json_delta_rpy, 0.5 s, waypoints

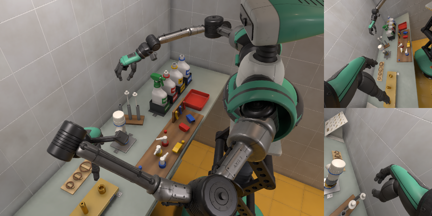R 590 -152 1110, 24 17 -95, 83 48 30, 23, tips 15 28 124, 23 66 126, 7 66 125, -10 40 66, -21 39 60. L 438 422 1259, 0 1 -100, -35 94 0, 96, tips 15 12 123, 21 -106 124, 4 -106 125, -13 -107 122, -28 -104 102. Base. Camera 156 784 1823, 19 -72 -67, -97 -24 -2

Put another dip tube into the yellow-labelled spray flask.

{"right": {"position": {"x": 0.5, "y": 0.5, "z": -51.4}, "rotation": {"roll": -7.5, "pitch": 12.4, "yaw": -0.3}, "thumb": {"thumb_x": -0.1, "thumb_y": 0.1, "thumb_z": 0.0}, "index": {"index_x": 0.0, "index_y": -0.1, "index_z": 0.0}, "middle": {"middle_x": 0.0, "middle_y": -0.1, "middle_z": 0.0}, "ring": {"ring_x": 0.0, "ring_y": 0.0, "ring_z": -0.1}, "little": {"little_x": 0.3, "little_y": -0.1, "little_z": 0.0}}, "left": {"position": {"x": 0.1, "y": 0.2, "z": 0.0}}, "base": {"forward": 0.1, "left": 0.1, "turn_left": 0.0}}
